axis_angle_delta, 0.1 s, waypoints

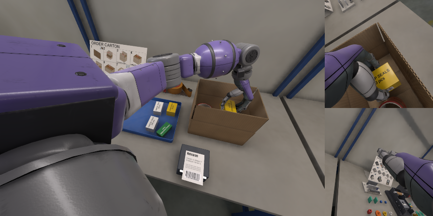R 467 -369 331, 49 8 -87, 85 15 50, 30, tips 55 104 74, 26 144 97, 4 153 102, -18 147 95. L 541 166 182, -31 20 -93, -51 79 34, 46, tips 15 -15 124, 22 -76 125, 4 -76 125, -13 -75 122. Base. Head 51 48. Camera 69 61 601, 42 52 -75, 77 -63 0

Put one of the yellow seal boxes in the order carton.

right position: 0.0 0.0 0.0; rotation: 0.31 0.43 -0.84 0.1; gripper: 2.9; thumb: 0.0 0.0 0.0; middle: 0.0 0.0 0.1; ring: 0.0 0.0 0.0
left position: 0.0 0.0 -2.8; rotation: 0.38 0.23 0.89 0.3; gripper: 3.1; thumb: 0.0 -1.3 -0.1; index: -0.1 0.7 -0.1; middle: 0.0 0.4 -0.1; ring: 0.0 0.2 0.0
head: -0.7 -0.3
